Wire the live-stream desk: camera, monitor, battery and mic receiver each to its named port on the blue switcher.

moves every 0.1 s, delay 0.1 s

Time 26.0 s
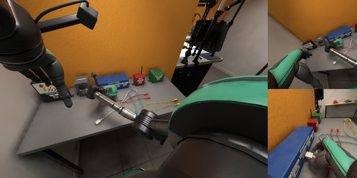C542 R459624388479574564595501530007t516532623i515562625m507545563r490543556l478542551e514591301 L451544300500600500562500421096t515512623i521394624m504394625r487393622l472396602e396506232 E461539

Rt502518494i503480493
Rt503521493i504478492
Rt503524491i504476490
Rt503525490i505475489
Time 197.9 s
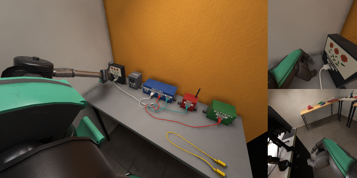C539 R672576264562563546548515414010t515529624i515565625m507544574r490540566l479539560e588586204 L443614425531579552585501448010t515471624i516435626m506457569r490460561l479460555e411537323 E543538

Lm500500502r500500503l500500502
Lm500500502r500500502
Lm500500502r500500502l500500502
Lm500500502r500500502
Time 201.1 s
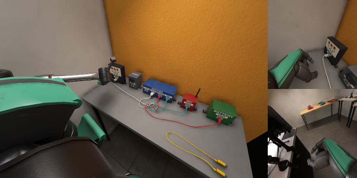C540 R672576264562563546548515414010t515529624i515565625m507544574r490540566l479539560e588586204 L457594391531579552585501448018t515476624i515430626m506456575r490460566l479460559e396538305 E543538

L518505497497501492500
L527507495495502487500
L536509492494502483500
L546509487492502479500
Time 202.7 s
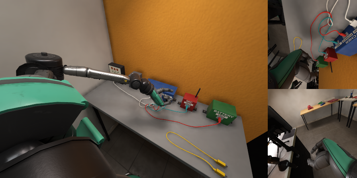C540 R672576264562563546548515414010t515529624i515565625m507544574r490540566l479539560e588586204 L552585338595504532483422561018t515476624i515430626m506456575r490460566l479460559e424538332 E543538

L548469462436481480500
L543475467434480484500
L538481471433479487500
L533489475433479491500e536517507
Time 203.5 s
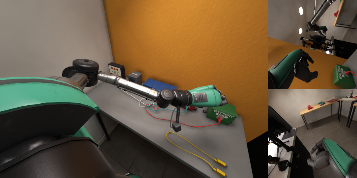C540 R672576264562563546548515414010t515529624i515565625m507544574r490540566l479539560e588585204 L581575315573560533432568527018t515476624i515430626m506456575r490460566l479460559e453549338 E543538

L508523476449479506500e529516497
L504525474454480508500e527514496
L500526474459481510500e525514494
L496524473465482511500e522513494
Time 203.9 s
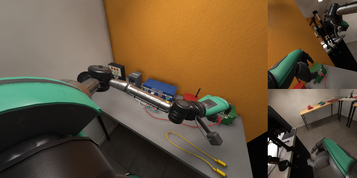C540 R672576264562563546548515414010t515529624i515565625m507544574r490540566l479539560e588586204 L583586303560580501428555458018t515476624i515430626m506456575r490460566l479460559e464556336 E543538

L493522473470484511500e520511494
L492519475475486511500e518509494
L492516477480488510500e515508495
L493512481485491509500e512506495
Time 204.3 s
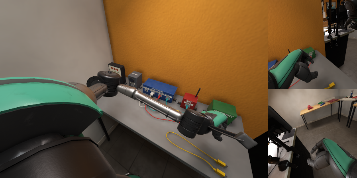C540 R672576264562563546548515414010t515529624i515565625m507544574r490540566l479539560e588586204 L580596292549584478435518426018t515476624i515430626m506456575r490460566l479460559e471560334 E543538

L493509485489493507500e509504496
L495506490492495505500e506502497
L497504494496497503500
L499501498
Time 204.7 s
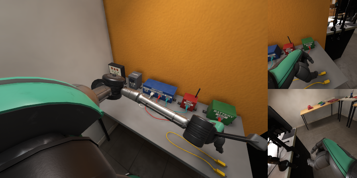C540 R672576264562563546548515414010t515529624i515565625m507544574r490540566l479539560e588586204 L577599286544585470441502419018t515476624i515430626m506456575r490460566l479460559e473562333 E543538

hold
hold
L500503500
L501521499499500500500
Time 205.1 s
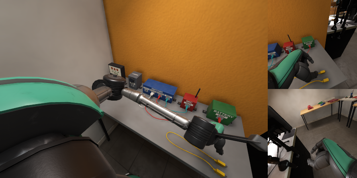C540 R672577264562563546548515414010t515529624i515565625m507544574r490540566l479539560e588586204 L577600285543585470442500418018t515476624i515430626m506456575r490460566l479460559e474562332 E543538

L502540499
L502550499499501499500e497519492
L502548498e498517492
L501531499
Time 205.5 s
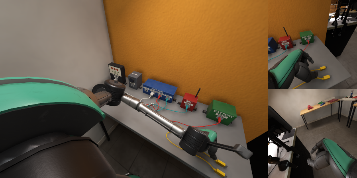C540 R672576264562563546548515414010t515529624i515565625m507544574r490540566l479539560e588585204 L578616285543584468442499419018t515476624i515430626m506456575r490460566l479460559e473568330 E543538

hold
hold
hold
hold
hold
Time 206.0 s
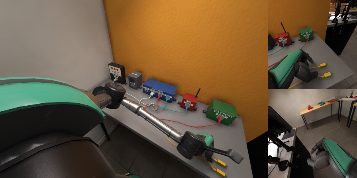C540 R672576264562563546548515414010t515529624i515565625m507544574r490540566l479539560e588586204 L578621285544584468442500419018t515476624i515430626m506456575r490460566l479460559e473571328 E543538

hold
hold
L500500501
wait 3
L512502497500502500500
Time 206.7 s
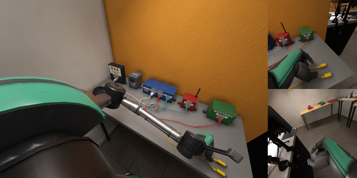C540 R672576264562563546548515414010t515529624i515565625m507544574r490540566l479539560e588586204 L578621285544584468442500419018t515476624i515430626m506456575r490460566l479460559e472571328 E543538

L523506494500504500500
L524508493500504500500
L518509494
L511511496501501500500
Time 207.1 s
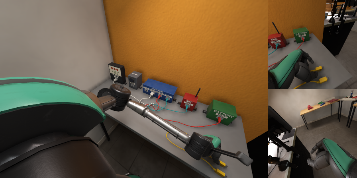C540 R672576264562563546548515414010t515529624i515565625m507544574r490540566l479539560e587586204 L587625282542584466438499422018t515476624i515430626m506456575r490460566l479460559e479572325 E543538

L506511499e507501496
L505506503
L506500508
L507498509
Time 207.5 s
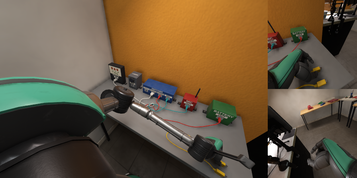C540 R672576264562563546548515414010t515529624i515565625m507544574r490540566l479539560e588586204 L590628283542584466438500422018t515476624i515430626m506456575r490460566l479460559e482573324 E543538

L507498510
L507501508
L506504507
hold
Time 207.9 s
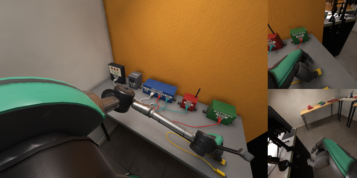C540 R672576264562563546548515414010t515529624i515565625m507544574r490540566l479539560e588586204 L593628287542584466438500422018t516476624i515430626m506456575r490460566l479460559e483572324 E543538

L500502502
L500502501500500500500
Lt498500500
hold
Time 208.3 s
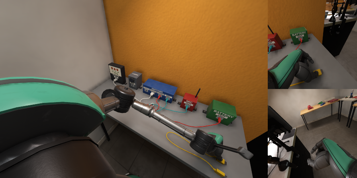C540 R672576264562563546548515414010t515529624i515565625m507544574r490540566l479539560e588586204 L593628288542584466437500422019t516477625i515430626m506456575r490460566l479460559e483572324 E543538

L499501501
L498496502t497499500
L496492502
L489492502
L481494501t501500500e485496509
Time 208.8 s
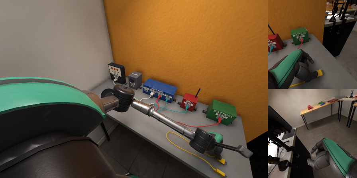C540 R672577264562563546548515414010t515529624i515565625m507544574r490540566l479539560e588586204 L592626288542584466437500422018t514476625i515430626m506456575r490460566l479460559e481571326 E543538

L477496501e482496509
L478497500e483497507
L487498500
hold
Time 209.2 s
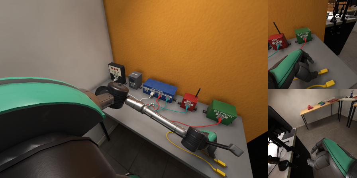C540 R672576264562563546548515414010t515529624i515565625m507544574r490540566l479539560e588586204 L583624289542584467438500422018t515476625i515430626m506456575r490460566l479460559e474570329 E543538

hold
L500500500
L500499499499500501500t500497500i500504500
L500499494494500504500t500491500i500509500
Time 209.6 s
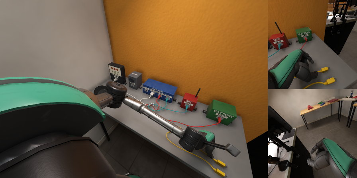C540 R672576264562563546548515414010t515529624i515565625m507544574r490540566l479539560e588586204 L583624289542584466437500422018t515476625i515430626m506456575r490460566l479460559e474570329 E543538

L501498489489501508500t500495500i500506500
L501497486487502511500t501484495i502516495m500500498r500500499l500500499
L501497485487501511500t500498500i500504500m500501500r499500500l500501500
L500498485486501511500t500499501i500502501
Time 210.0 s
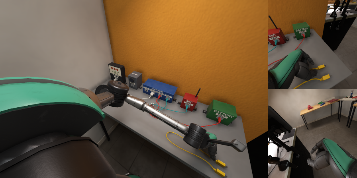C540 R672576264562563546548515414010t515529624i515565625m507544574r490540566l479539560e588586204 L583624284533583455437483424004t515467624i516440625m506456574r490460566l479460559e477568329 E543538

L500498486486501511500t500503502m500500501e512493500
L501502488490501508500t501498499i501504499
L503506490493501505500t502477491i504524490m500500498r500500498l500499499
L504509495t500498500i500499500m499500500r501500500l500500501
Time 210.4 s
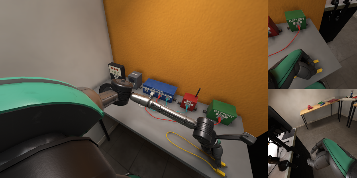C540 R672576264562563546548515414010t515529624i515565625m507544574r490540566l479539560e588586204 L582624277519577439441460430000t516464624i517445625m507456574r490460566l479461559e482566328 E543538

L505508499i498493502l500500501
L505505503503500498500i498493502m500500501r500500501
L505501506507500495500
L505500506511500492500
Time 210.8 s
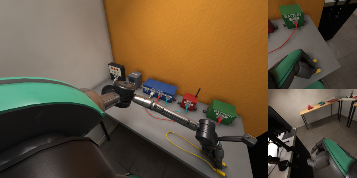C540 R672576264562563546548515414010t515529624i515565625m507544574r490540566l479539560e588586204 L584626277519577438440459431000t515463624i516444625m506457574r490460566l478461560e484567327 E543538

L504500505513500490500i499498500
L504501505514500489500
L503502504513500488500e496506497
L504503504512500489500
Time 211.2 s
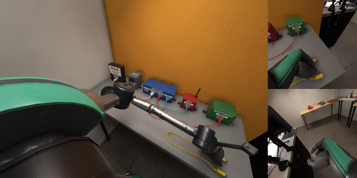C540 R672576264562563546548515414010t515529624i515565625m507544574r490540566l479539560e588585204 L587627280532583455436484425000t515463624i516443625m506457574r490460566l478461560e482570326 E543538

L504503505510500491500
L505504506506499495500
L505502506
L503501504i500500501
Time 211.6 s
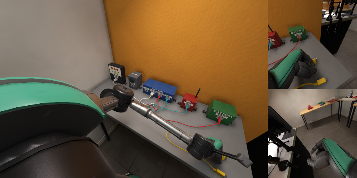C540 R672576264562563546548515414010t515529624i515565625m507544574r490540566l479539560e588586204 L589629283541584465435499424000t515463624i516442625m506457575r490460566l478461560e482572325 E543538

hold
hold
hold
Li500500499
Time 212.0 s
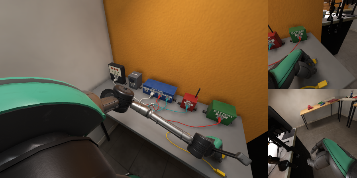C540 R672576264562563546548515414010t515529624i515565625m507544574r490540566l479539560e588586204 L590629284541584465436499424000t515463624i516443626m506457574r490460566l478461560e482572325 E543538

hold
L500500499
hold
L500500499
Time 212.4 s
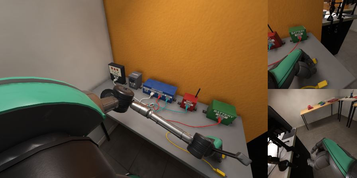C540 R672576264562563546548515414010t515529624i515565625m507544574r490540566l479539560e588586204 L590629283541584465436499424000t515463624i516443625m506457574r490460566l478461560e482572324 E543538

hold
hold
hold
L499497500501497500500
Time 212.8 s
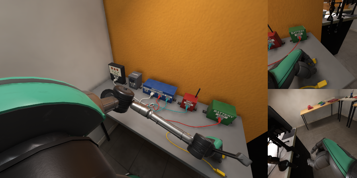C540 R672576264562563546548515414010t515529624i515565625m507544574r490540566l479539560e588586204 L590629283541584465436499424000t515463624i516443625m506457574r490460566l478461560e482572324 E543538

L499494501501493500500
L501494503
L504496506500498500500
L505499508
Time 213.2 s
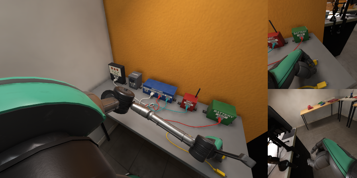C540 R672576264562563546548515414010t515529624i515565625m507544574r490540566l479539560e588586204 L590627284543584468440500420000t515463624i516443625m506457574r490460566l478461560e482573324 E543538

L505502507
L505503507e503497501
L505503507e503497501
L504502507e502498501
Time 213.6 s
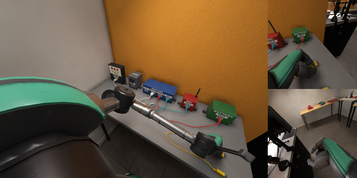C540 R672576264562563546548515414010t515529624i515565625m507544574r490540566l479539560e588586204 L592628287543584468441500420000t515463624i516443625m506457574r490460566l478461560e483572324 E543538

L503502506i500499501
L502502504
Li499496501
Li499495501
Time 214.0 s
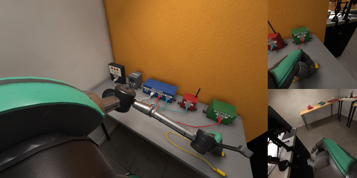C540 R672576264562563546548515414010t515529624i515565625m507544574r490540566l479539560e588586204 L594628289543584468441500420000t515464624i516445625m506457574r490460566l478461560e484572324 E543538

hold
L500502500500499500500t499504500i498491501
L499502501500493500500t500506500i498488501
L499503501500487500500i498487502
L499505500500489500500i498489502
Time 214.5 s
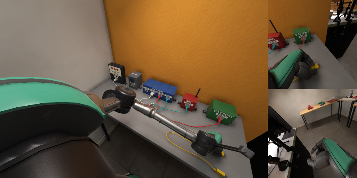C540 R672576264562563546548515414010t515529624i515565625m507544574r490540566l479539560e588586204 L594628290545584471446500416005t515468624i515438625m506457575r490460566l478461560e484572324 E543538

L500506499500494500500i499495501
L500506500i500501500
L499505500i501505499
L499503500i501506499
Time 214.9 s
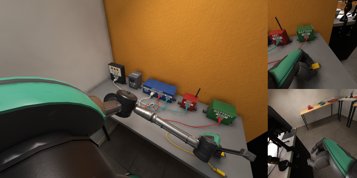C540 R672576264562563546548515414010t515529624i515565625m507544574r490540566l479539560e588586204 L594630290548584475453500412010t515470624i515432626m506457575r490460566l478461560e485576321 E543538

hold
Li500504499
Lt500493498i501510497m500500498r500500499l501500498
Lt501486496i502515495m500500497r500500497l501500497
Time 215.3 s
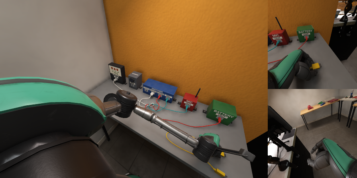C540 R672576264562563546548515414010t515529624i515565625m507544574r490540566l479539560e588586204 L594631290548584475453500412008t516469624i515437625m506457574r490460566l479461560e485576321 E543538

Lt500485495i502515495m500500497
Lt500486496m500500497r500500497l501500497
Li502513496m500500497r500500497
L500500500t500487496m500500497l501500498
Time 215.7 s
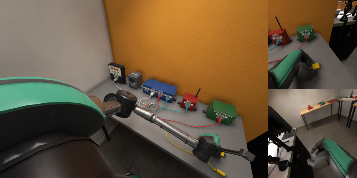C540 R672576264562563546548515414010t515529624i515565625m507544574r490540566l479539560e588586204 L594631290548584474453500412006t516469624i515438625m506456570r490460562l479461556e485576321 E543538

L500493500m500500497r500500497l500500498
L501484500e502491505
L501478500t500491498i501508498m500500497r500499497l500500498
L500478500t501495499i501505499m500500497l500499498
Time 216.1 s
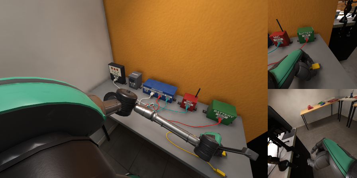C540 R672576264562563546548515414010t515529624i515565625m507544574r490540566l479539560e588586204 L594626290548584474453500412007t515468624i515437625m507456567r490460559l479461554e485573322 E543538

L499487500
L500495500m500499499r499498499l500499499
L500500500t500495499l500499500
hold
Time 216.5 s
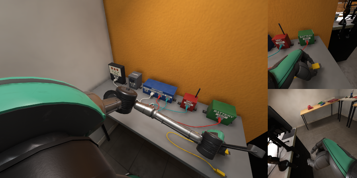C540 R672576264562563546548515414010t515529624i515565625m507544574r490540566l479539560e588586204 L594622290548584474453500412008t516469624i516437625m507456564r490458557l478459552e485572323 E543538

hold
L492492511500492500500t501493498i501507498m500500501r500500501
L485485523499485500500t501488497i501511497m499500500r500499500e491497506
L481482528499481499500t501487496i502513496m500500499r500499499l500499499e490496507
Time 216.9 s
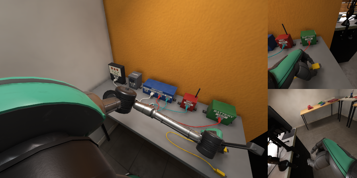C540 R672577264562563546548515414010t515529624i515565625m507544574r490540566l479539560e588586204 L591619295550584479462499407007t515469624i515437625m506455565r490458558l478459552e483572324 E543538

L481483528500481499500t501484495i502516495e491497506
L479485527500482499500t501482493i503519493e489499506
L475487528500482500500t502479492i504521492m500500499r500500499e485498507
L469491529500483500500t502477491i504524490e479498507
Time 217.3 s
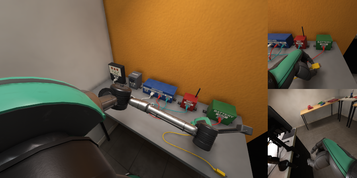C540 R672576264562563546548515414010t515529624i515565625m507544574r490540566l479539560e588586204 L582613307555583493488499401006t515467624i515437625m507455563r490457557l478458551e478571327 E543538

L464494530500485500500t503475490i505526489e474497508
L461497530500486500500e470497508
L461497530500486499500e470496507
L461497530500485499500e470495506
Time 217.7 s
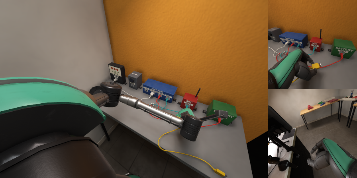C540 R672576264562563546548515414010t515529624i515565625m507544574r490540566l479539560e588586204 L566611321556583505510499401006t516467624i515438625m507455563r490457556l478458551e466569330 E543538

L461497530500485500500e470494505
L461498529500486500500e470493504
L460499529500486500500e469492503
L459500529500486500500t501482494i503519493l500500499e468491501
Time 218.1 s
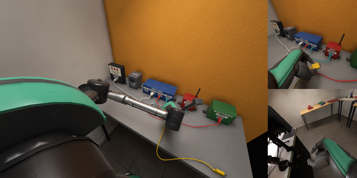C540 R672576264562563546548515414010t515529624i515565625m507544574r490540566l479539560e588586204 L550610334554583516531498405006t516467624i515438625m507455563r490457556l478458551e452566332 E543538

L459502528500487500500t501490497i502511497m500499499e468489500
L459503527500488500500e468487499
L459504526500488500500e468487498
L459503526500488500500i502512496e469486497
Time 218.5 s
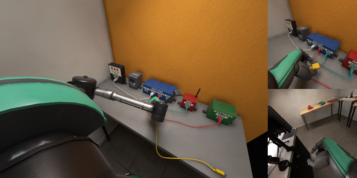C540 R672576264562563546548515414010t515529624i515565625m507544574r490540566l479539560e588586204 L532612346551582525548498412007t516468624i515437625m507454562r490457556l478458550e439561332 E543538

L459503527500488500500e471485496
L459504527500488500500e472484495
L459504527500488499500e474483494
L458504527500488500500
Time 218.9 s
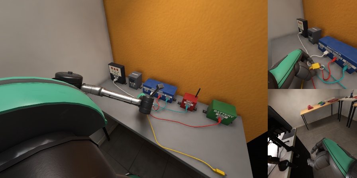C540 R672576264562563546548515414010t515529624i515565625m507544574r490540566l479539560e588586204 L515613358546582534562497422007t516468624i516437625m507454562r490457556l478458550e427554330 E543538

L458503527500488500500
L459503527500488500500
L459504527500488500500
L460505529500490500500
